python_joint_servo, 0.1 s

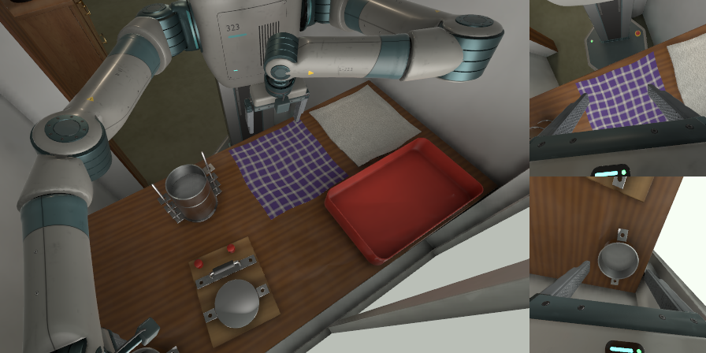R joints 99 28 -112 36 99 -85 79, 816 -451 896, 5 -16 -99, 95 31 0, 119. L joints 102 14 -89 129 113 -81 113, 319 -7 931, -23 0 -97, 0 100 0, 128. Torso joints 599. Base. Camera 837 -171 1527, -50 12 -86, 29 96 -3
right.servo_j([1.729, 0.483, -1.948, 0.621, 1.731, -1.476, 1.371])
right.gripper.move(0.119)
left.servo_j([1.773, 0.250, -1.547, 2.256, 1.978, -1.409, 1.976])
left.gripper.move(0.128)
torso.move(0.599)
base.move(0.000, 0.000, 0.000)

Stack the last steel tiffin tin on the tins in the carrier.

right.servo_j([1.715, 0.484, -1.948, 0.627, 1.727, -1.461, 1.379])
left.servo_j([1.773, 0.251, -1.547, 2.255, 1.979, -1.409, 1.975])
